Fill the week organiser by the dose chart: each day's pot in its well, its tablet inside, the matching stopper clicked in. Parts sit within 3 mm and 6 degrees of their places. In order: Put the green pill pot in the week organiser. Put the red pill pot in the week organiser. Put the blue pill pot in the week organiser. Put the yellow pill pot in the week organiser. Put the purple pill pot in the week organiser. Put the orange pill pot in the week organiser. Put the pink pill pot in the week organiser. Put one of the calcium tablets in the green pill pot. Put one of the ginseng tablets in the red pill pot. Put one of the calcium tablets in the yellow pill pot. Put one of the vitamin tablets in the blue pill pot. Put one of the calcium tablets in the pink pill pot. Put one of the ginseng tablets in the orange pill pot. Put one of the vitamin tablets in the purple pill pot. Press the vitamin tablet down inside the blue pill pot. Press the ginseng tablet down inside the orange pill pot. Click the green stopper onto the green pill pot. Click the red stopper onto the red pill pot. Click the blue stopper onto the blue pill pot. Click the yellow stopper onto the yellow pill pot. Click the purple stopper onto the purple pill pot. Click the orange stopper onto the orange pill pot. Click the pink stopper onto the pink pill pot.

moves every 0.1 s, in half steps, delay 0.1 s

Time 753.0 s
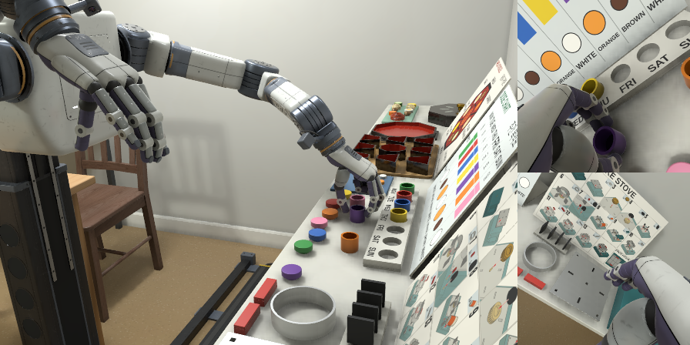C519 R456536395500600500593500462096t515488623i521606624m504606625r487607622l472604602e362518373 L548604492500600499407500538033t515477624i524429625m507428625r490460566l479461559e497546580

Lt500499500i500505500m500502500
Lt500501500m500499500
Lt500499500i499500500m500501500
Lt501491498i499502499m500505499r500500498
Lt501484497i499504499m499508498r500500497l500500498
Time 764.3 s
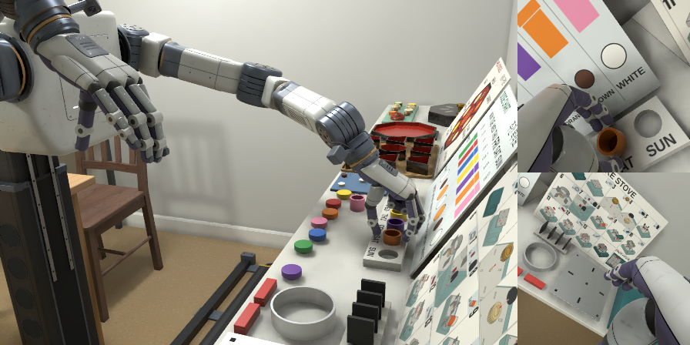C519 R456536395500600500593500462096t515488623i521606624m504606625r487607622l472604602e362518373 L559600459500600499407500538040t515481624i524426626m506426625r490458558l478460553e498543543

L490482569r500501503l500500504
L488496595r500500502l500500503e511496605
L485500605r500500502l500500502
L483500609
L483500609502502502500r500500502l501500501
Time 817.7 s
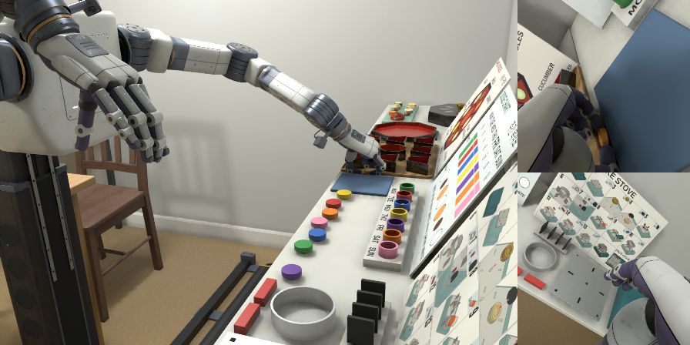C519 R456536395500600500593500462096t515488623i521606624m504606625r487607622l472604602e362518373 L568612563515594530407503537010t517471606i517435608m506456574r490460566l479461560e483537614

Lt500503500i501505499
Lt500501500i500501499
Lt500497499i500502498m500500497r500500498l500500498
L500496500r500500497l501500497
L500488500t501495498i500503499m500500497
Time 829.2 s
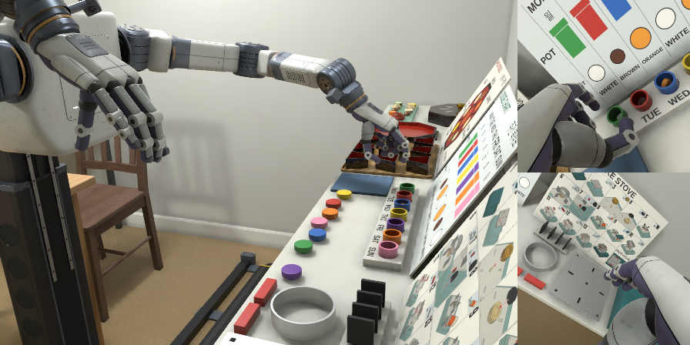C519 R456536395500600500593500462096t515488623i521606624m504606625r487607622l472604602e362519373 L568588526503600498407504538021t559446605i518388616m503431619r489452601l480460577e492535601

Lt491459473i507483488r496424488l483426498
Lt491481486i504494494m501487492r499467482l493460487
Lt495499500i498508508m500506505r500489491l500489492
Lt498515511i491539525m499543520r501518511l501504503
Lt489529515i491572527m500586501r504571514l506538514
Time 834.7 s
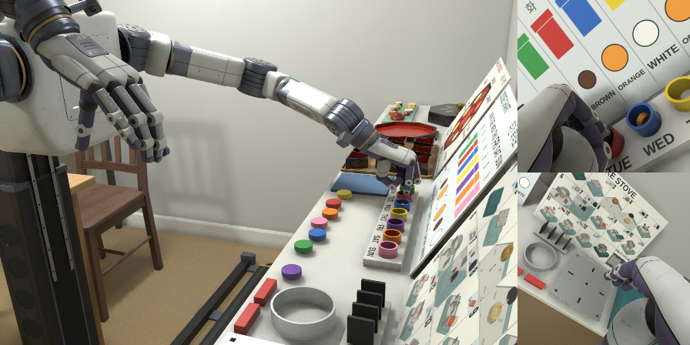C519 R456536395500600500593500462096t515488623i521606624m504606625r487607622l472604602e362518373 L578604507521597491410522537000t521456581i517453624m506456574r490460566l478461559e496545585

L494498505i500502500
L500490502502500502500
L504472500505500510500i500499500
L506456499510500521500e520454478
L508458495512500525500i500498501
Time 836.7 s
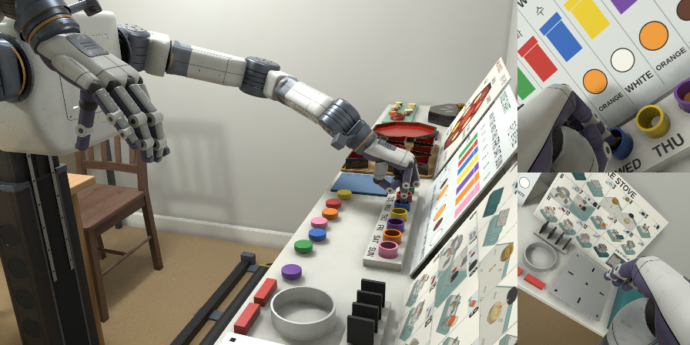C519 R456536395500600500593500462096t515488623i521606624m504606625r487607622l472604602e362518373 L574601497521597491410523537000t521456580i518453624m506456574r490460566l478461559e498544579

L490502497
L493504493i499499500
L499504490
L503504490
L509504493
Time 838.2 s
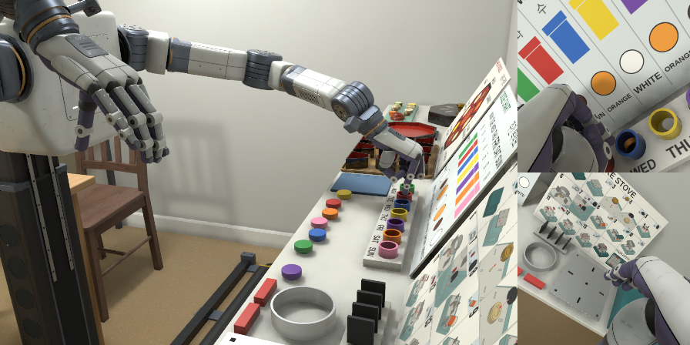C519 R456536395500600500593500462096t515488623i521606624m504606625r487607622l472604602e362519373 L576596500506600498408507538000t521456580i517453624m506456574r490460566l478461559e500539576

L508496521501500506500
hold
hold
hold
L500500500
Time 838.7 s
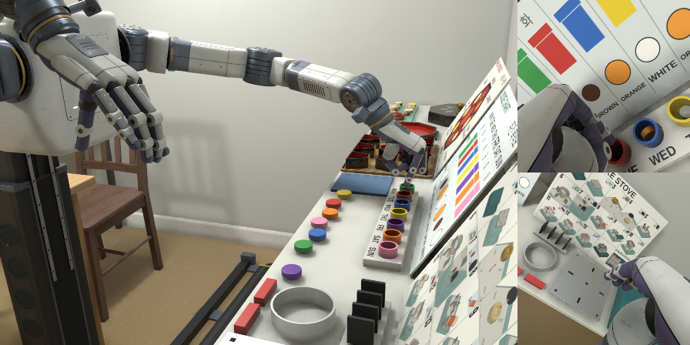C519 R456536395500600500593500462096t515488623i521606624m504606625r487607622l472604602e362518373 L578595505502600499407502538000t521456580i517452625m506456574r490460566l478461559e501537577

L497502490498500496500
L490504473495500488500
L483510458494500481500e498510500
L481520458492500479500e496516500
L485526467492500479500
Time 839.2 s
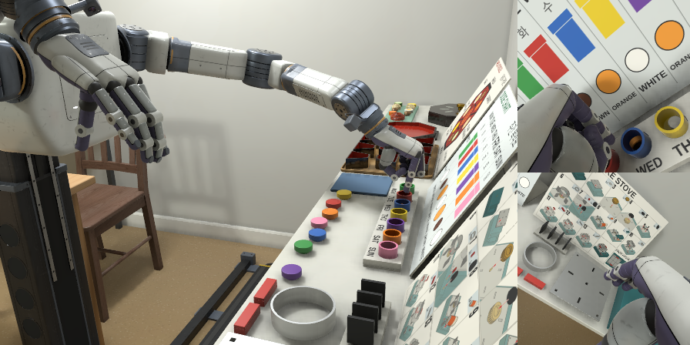C519 R456536395500600500593500462096t515488623i521606624m504606625r487607622l472604602e362519373 L576596499511599496408512537000t521456580i517452625m506456574r490460566l478461559e500538577

L491528483493500485500
L496520498495500492500
L497510508
L493504509500500498500
L490502505
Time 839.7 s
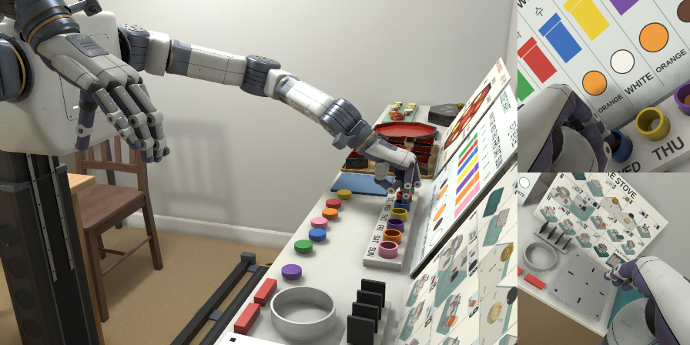C519 R456536395500600500593500462096t515488623i521606624m504606625r487607622l472604602e362518373 L574601496521597491410522537000t521456580i517452625m506456574r490460566l478461559e499543578

L490502501
L492504495i500501500
L495504492
L499504490
L505504490
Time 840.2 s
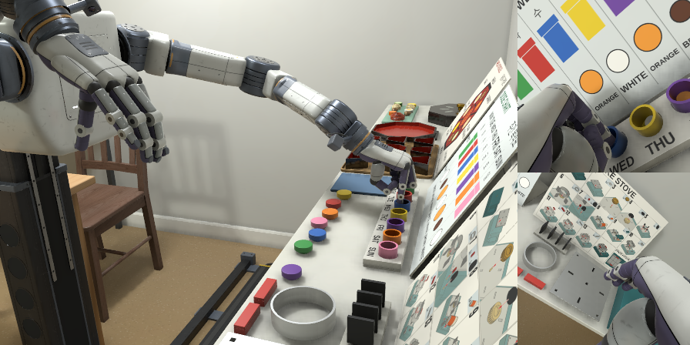C519 R456536395500600500593500462096t515488623i521606624m504606625r487607622l472604602e362518373 L572602495521597492410523537000t521456580i518454624m506456574r490460566l478461559e498544579

L511504493i499498501
L510504497
L512504505
L507502509i499498501
L503496506i499499500
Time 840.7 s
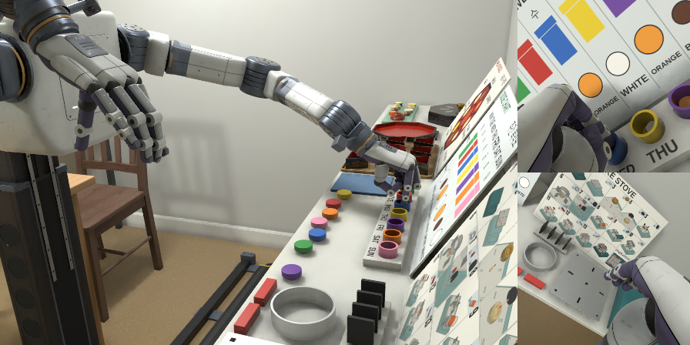C519 R456536395500600500593500462096t515488623i521606624m504606625r487607622l472604602e362518373 L574602495521597492410523537000t521456580i517453624m506456574r490460566l478461559e499544577

L504486502501500506500i499498501
L506472501507500517500
L511466517510500525500i499498501
L522472548512500525500i500499500
L523482556508500519500e505472506
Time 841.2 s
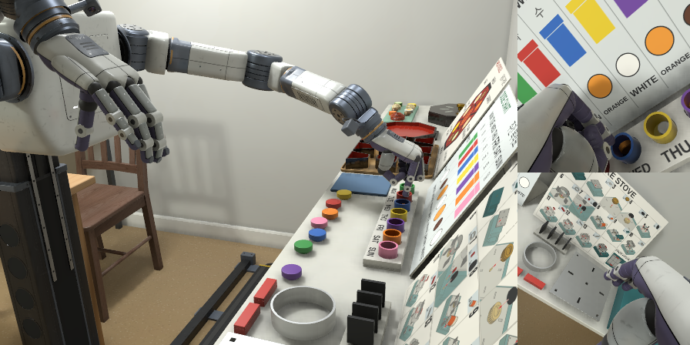C519 R456536395500600500593500462096t515488623i521606624m504606625r487607622l472604602e362518373 L576597498508600497408509538000t521456580i517452625m506456574r490460566l478461559e500539576

L515492535503500510500
hold
hold
hold
hold
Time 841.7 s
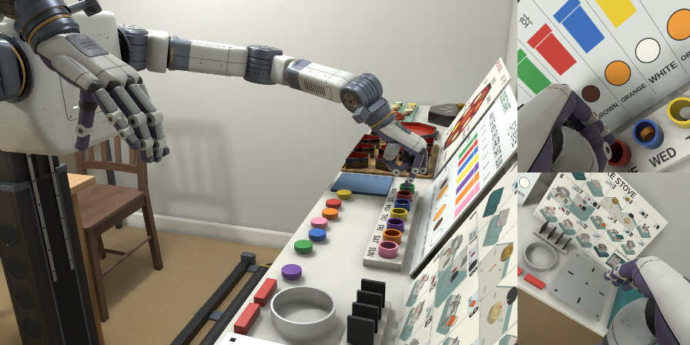C519 R456536395500600500593500462096t515488623i521606624m504606625r487607622l472604602e362518373 L578595504502600499407502538000t521456580i517452624m506456574r490460566l478461559e501535577

L491502483497500492500
L483506464493500483500
L480518458492500479500
L481526462492500479500
L486528477493500483500
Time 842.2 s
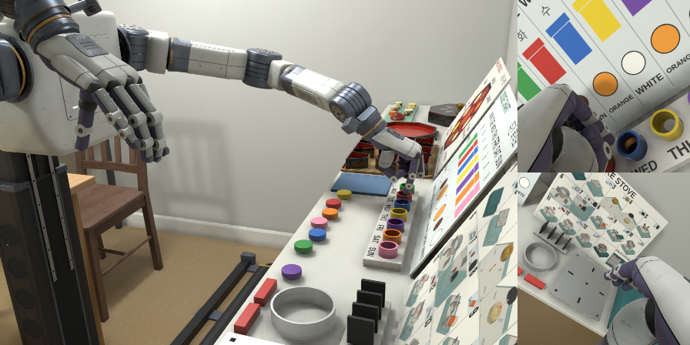C519 R456536395500600500593500462096t515488623i521606624m504606625r487607622l472604602e362518373 L575597498513599495408514537000t521456580i517452624m506456574r490460566l478461559e500538577

L495524492495500488500
L498516500497500494500
hold
L494498501
L488498503
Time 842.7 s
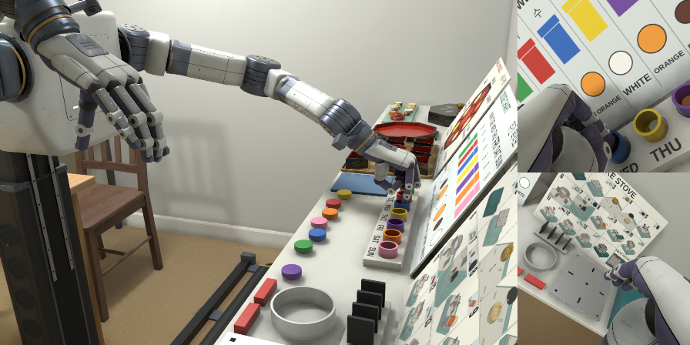C519 R456536395500600500593500462096t515488623i521606624m504606625r487607622l472604602e362518373 L574601495521597492410522537000t521456580i517452624m506456574r490460566l478461559e499543578

L486500503
L486502503
L492504501
Le502494500
L500496500
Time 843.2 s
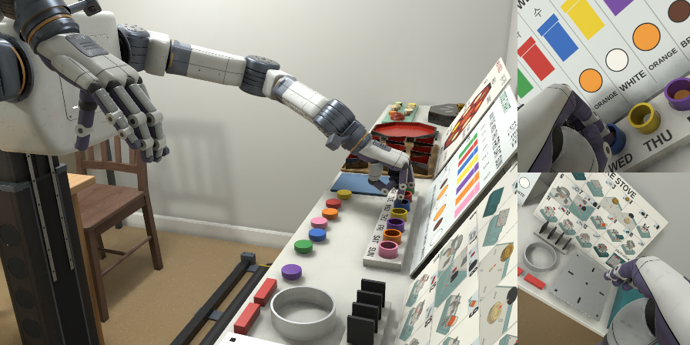C519 R456536395500600500593500462096t515488623i521606624m504606625r487607622l472604602e362518373 L571602496521597492410522537000t521456580i517452624m506456574r490460566l478461559e498543580

L502488500
L502480500505500510500
L508470505510500523500
L530470529512500527500
L548480554510500523500
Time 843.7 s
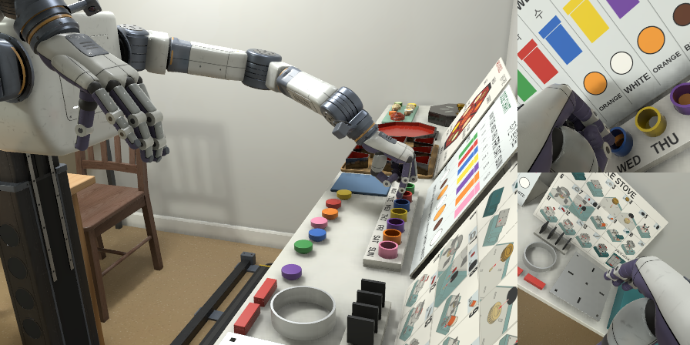C519 R456536395500600500593500462096t515488623i521606624m504606625r487607622l472604602e362518373 L573596498508600497408509538000t521456580i517452624m506456574r490460566l478461559e500537577

L538488545505500514500
hold
hold
hold
L500500500
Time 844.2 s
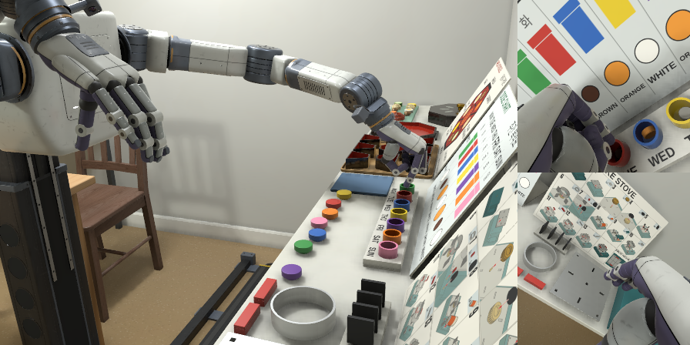C519 R456536395500600500593500462096t515488623i521606624m504606625r487607622l472604602e362519373 L578595504502600499407502538000t521456580i517452624m506456574r490460566l478461559e501535577

hold
L502502502
L502502502
hold
hold
L490504481497500492500
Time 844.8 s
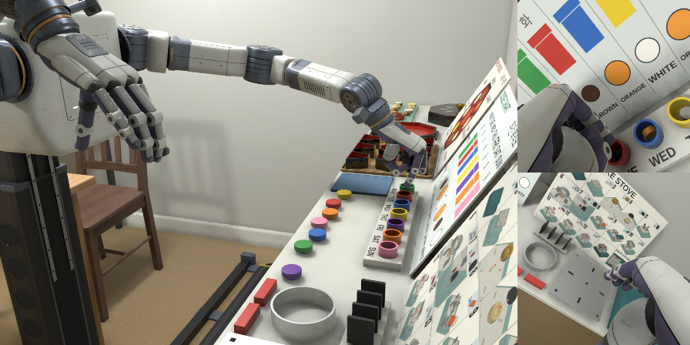C519 R456536395500600500593500462096t515488623i521606624m504606625r487607622l472604602e362519373 L578595505502600499407502538000t521456580i517452624m506456574r490460566l478461559e501535577

L479508462493500483500
L476518456492500479500e496514504
L479526462492500479500
L486530477491500483500
L493524491495500488500
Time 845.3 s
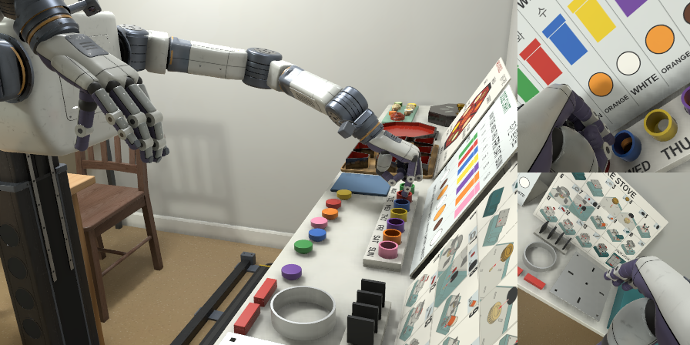C519 R456536395500600500593500462096t515488623i521606624m504606625r487607622l472604602e362519373 L574598496515599494409517537000t521456580i517452624m506456574r490460566l478461559e500539577

L498514500
hold
L500502500i499497501
hold
hold
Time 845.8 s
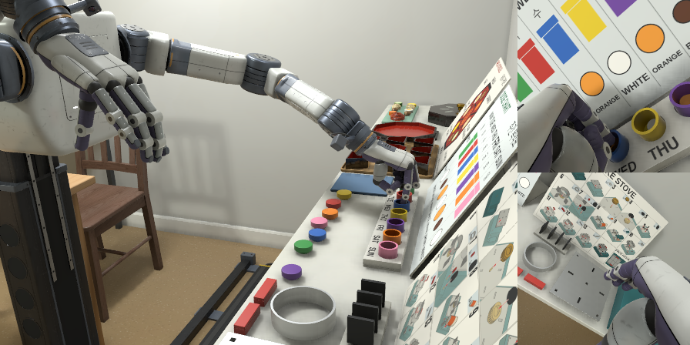C519 R456536395500600500593500462096t515488623i521606624m504606625r487607622l472604602e362519373 L574601495521597492410522537000t521456580i517452624m506456574r490460566l478461559e499542578

hold
hold
L498502502
L496502502
L494502503
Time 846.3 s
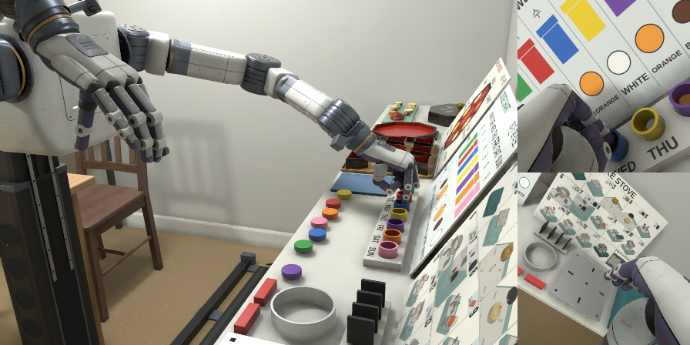C519 R456536395500600500593500462096t515488623i521606624m504606625r487607622l472604602e362519373 L573602495521597492410522537000t521456580i517450625m506456574r490460566l478461559e499542578

L492502503i500501500
L492502503i500501500
L494502503i500503499
L494504503i501506498
Li501506497
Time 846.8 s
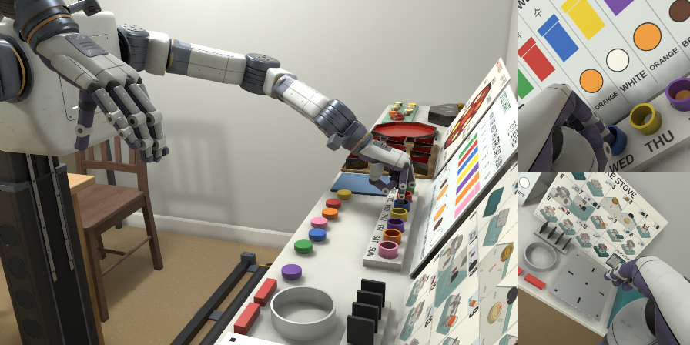C519 R456536395500600500593500462096t515488623i521606624m504606625r487607622l472604602e362519373 L571601496521597492410522537000t521456580i517451625m506456574r490460566l478461559e499542580

hold
Li501503499
Li500498501
L500498500i499497502
hold
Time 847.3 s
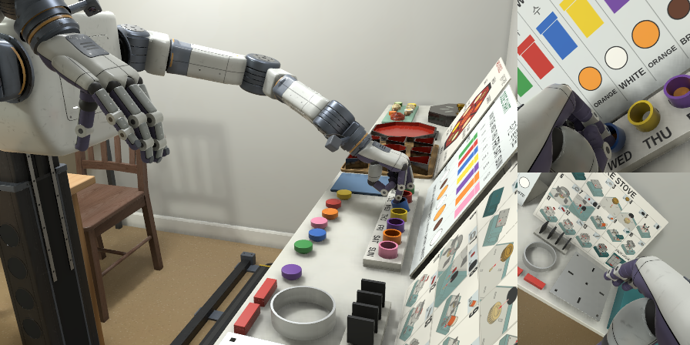C519 R456536395500600500593500462096t515488623i521606624m504606625r487607622l472604602e362519373 L571602496521598492410522537000t521456580i518455623m506456574r490460566l478461559e499542580

L500498500i499498501
L500496498
hold
hold
hold
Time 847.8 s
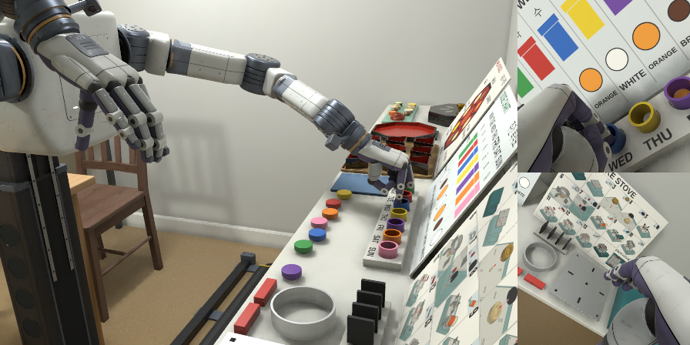C519 R456536395500600500593500462096t515488623i521606624m504606625r487607622l472604602e362519373 L571601496521597492410522537000t521456580i517452625m506456574r490460566l478461559e499542580

L500496500
L500488500500500502500
L506476501503500510500
L512468503508500521500
L530472529512500527500
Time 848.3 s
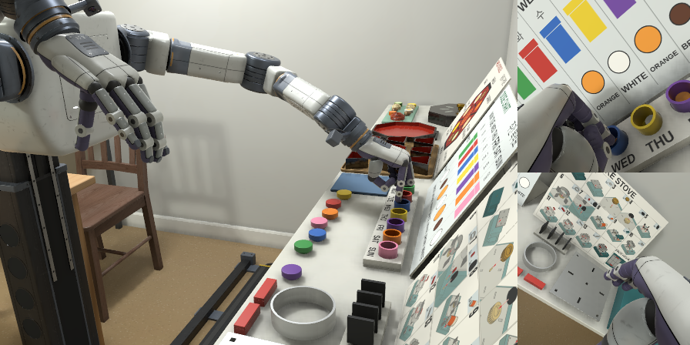C519 R456536395500600500593500462096t515488623i521606624m504606625r487607622l472604602e362519373 L572598496516599494409517537000t521456580i517452625m506456574r490460566l478461559e500538578

L544482554510500525500
L534492543505500514500
L513498517
hold
hold
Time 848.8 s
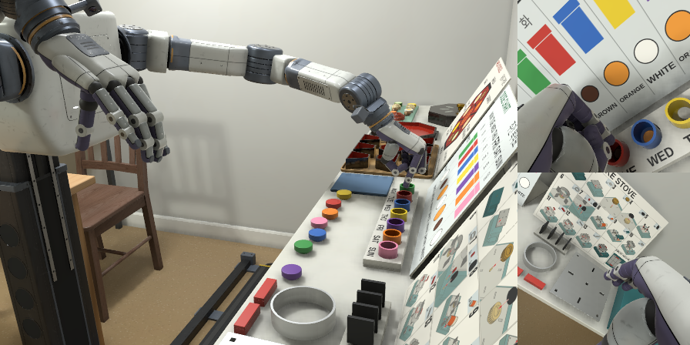C519 R456536396500600500593500462096t515488623i521606624m504606625r487607622l472604602e362519373 L578595504502600499407502538000t521456580i517452625m506456574r490460566l478461559e501535577

L500500500
hold
L502502502
L502504502e502494498
hold
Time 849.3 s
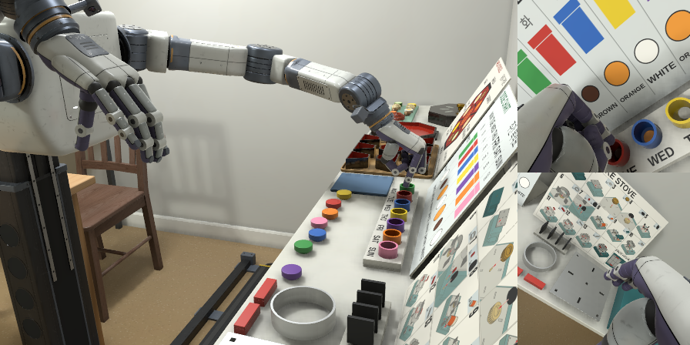C519 R456536395500600500593500462096t515488623i521606624m504606625r487607622l472604602e362519373 L578595504502600499407502538000t521456580i517452625m506456574r490460566l478461559e501535577

hold
hold
hold
L484502477497500492500
L472508457493500483500
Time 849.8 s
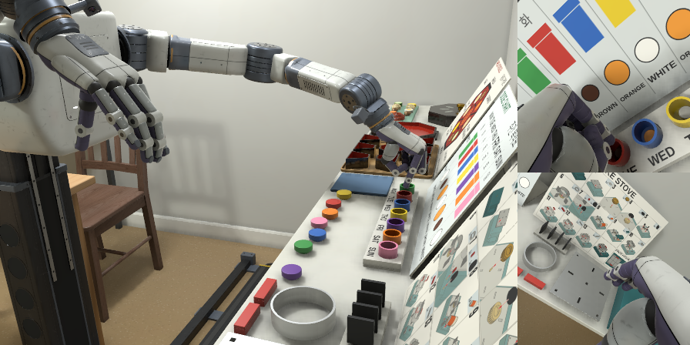C519 R456536395500600500593500462096t515488623i521606624m504606625r487607622l472604602e362519373 L578595504503600499407503537000t521456580i517452625m506456574r490460566l478461559e501534577

L470528457492500479500
L478544470492500479500
L487544485493502483500
L496532496495502488500
L504516500497500494500
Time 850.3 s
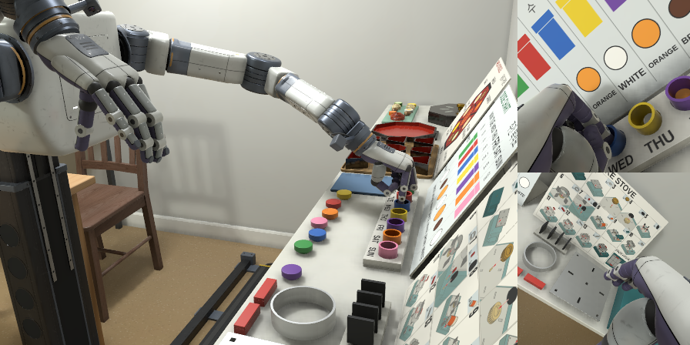C519 R456536395500600500593500462096t515488623i521606624m504606625r487607622l472604602e362519373 L573603496519598493410521537000t521456580i517452625m506456574r490460566l478461559e499541578

L506504499
L506498499
L504490500502500502500
L504472500505500510500
L504456498508500521500e516454479
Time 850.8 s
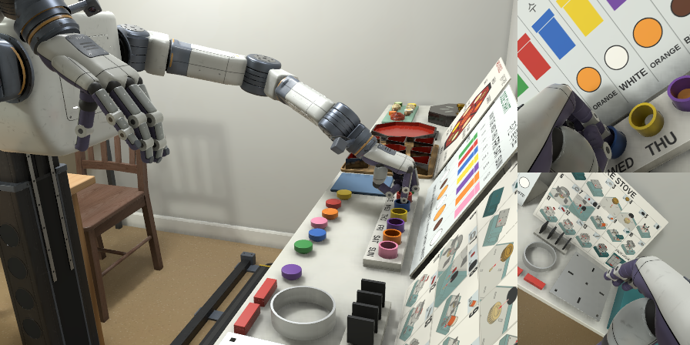C519 R456536395500600500593500462096t515488623i521606624m504606625r487607622l472604602e362519373 L574603496519598492410521537000t521456580i517452625m506456574r490460566l478461559e499542578

L506456497510500527500
L506468495510500525500
L503486494507500515500
hold
L500500502
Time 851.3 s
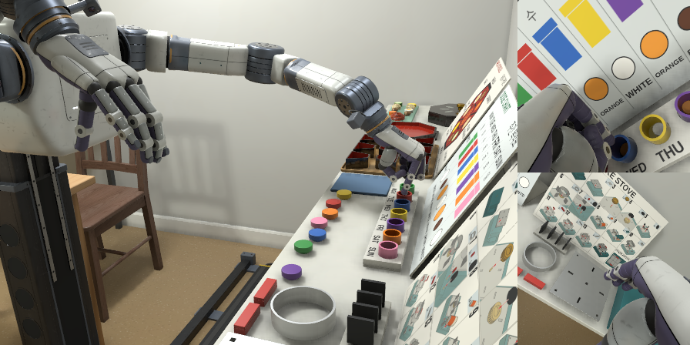C519 R456536395500600500593500462096t515488623i521606624m504606625r487607622l472604602e363519373 L574595495502600499407502538000t521456580i517452625m506456574r490460566l478461559e502534571

hold
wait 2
L500500498
L498500498
hold
hold
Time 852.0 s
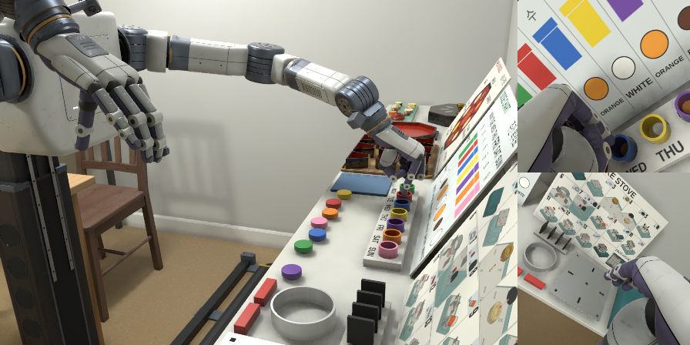C519 R456536395500600500593500462096t515488623i521606624m504606625r487607622l472604602e363519373 L574595495502600499407502538000t521456580i517452625m506456574r490460566l478461559e502534571

hold
L490500481498500496500
L479504462495500490500
L470508447493500483500
L470516447494500481500
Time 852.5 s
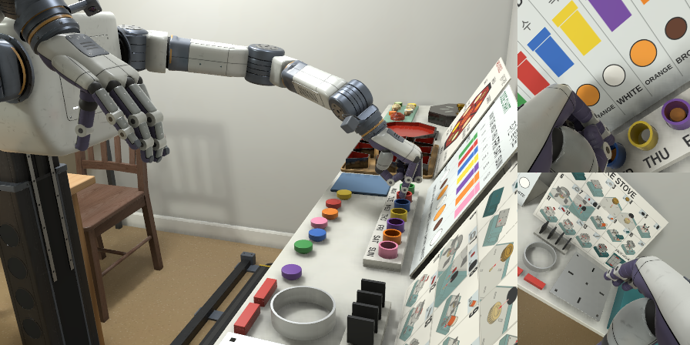C519 R456536395500600500593500462096t515488623i521606624m504606625r487607622l472604602e363519373 L571596490507600497408508538000t521456580i517452625m506456574r490460566l478461559e502535571

L477532462493500483500
L487544483493500485500
L496538498495500490500e494522503
L498524500497500494500
L502510504
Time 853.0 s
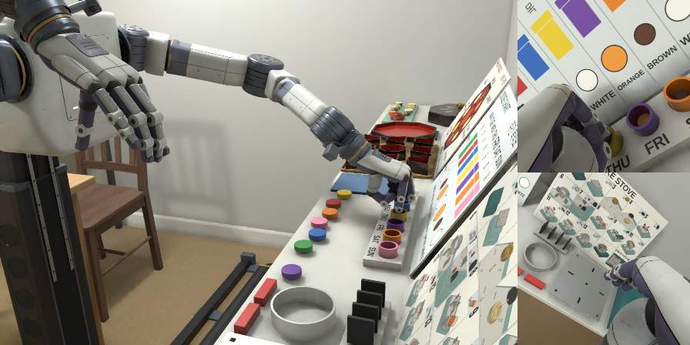C519 R456536395500600500593500462096t515488623i521606624m504606625r487607622l472604602e363519373 L568604483520598492410522537000t521456580i517452625m506456574r490460566l478461559e500542569

L501502506
L501498506
L502490502
L504470500505500510500
L504454498510500523500
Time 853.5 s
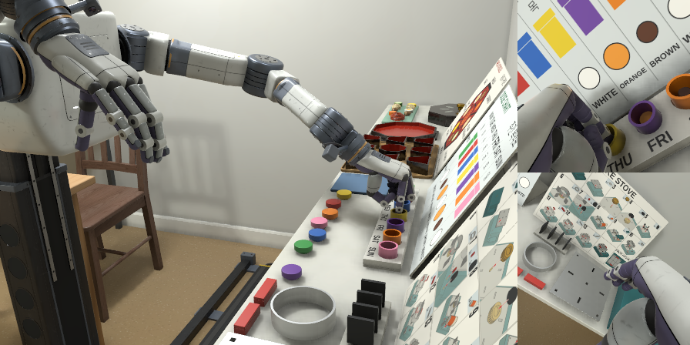C519 R456536395500600500593500462096t515488623i521606624m504606625r487607622l472604602e362519373 L568603484520598492409521537000t521456580i517452625m506456574r490460566l478461559e500542570

L507456493510500527500
L509470491510500523500
L507486493507500515500
hold
hold
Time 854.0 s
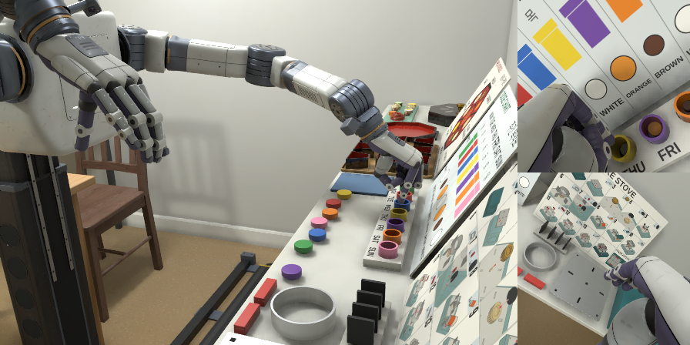C519 R456536395500600500593500462096t515488623i521606624m504606625r487607622l472604602e362519373 L569595483501600500407501538000t521456580i517452625m506456574r490460566l478461559e502534563

hold
hold
L492502481497500494500
L481504464495500488500e499502494
L472510449493502483500e499506484
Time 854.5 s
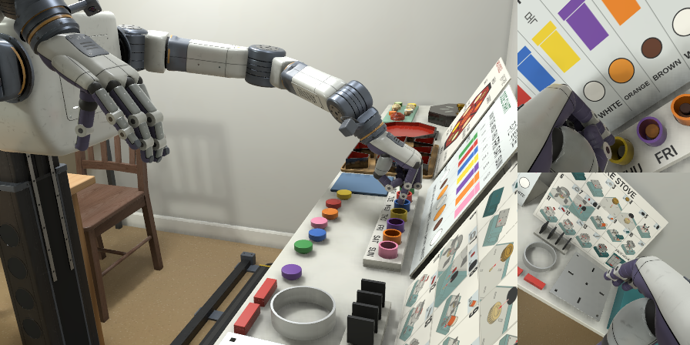C519 R456536395500600500593500462096t515488623i521606624m504606625r487607622l472604602e362518373 L567595479506600498408506538000t521456580i517452625m506456574r490460566l478461559e502535562

L474516448493500483500
L481532464493500483500
L491542485493500483500
L494540497495500490500
L496524500497500494500
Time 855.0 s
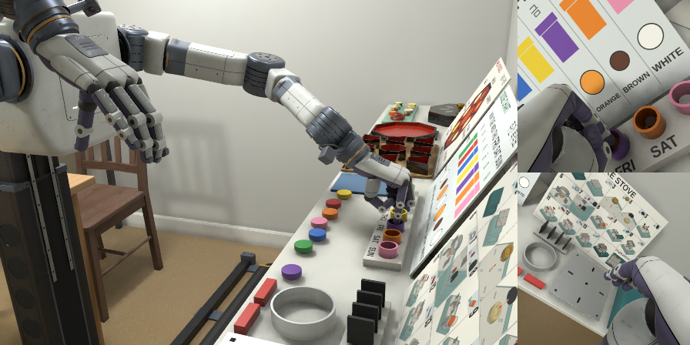C519 R456536395500600500593500462096t515488623i521606624m504606625r487607622l472604602e363519373 L564603472519598492409521537000t521456580i517452625m506456574r490460566l478461559e501541560

L496510500
L494502501
L496498504
L500490502500500502500
L504470500505500512500
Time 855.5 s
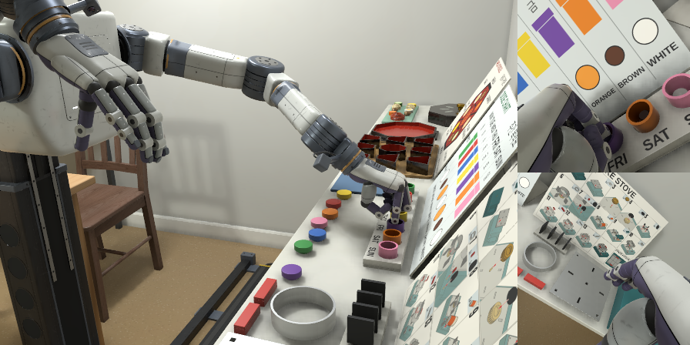C519 R456536395500600500593500462096t515488623i521606624m504606625r487607622l472604602e362519373 L563604472521597492410522537000t521456580i517452625m506456574r490460566l478461559e501542560

L506454499510500521500
L510456495512500525500e507456470
L513472493510500525500e503466462
L510486495
L502496496501500506500
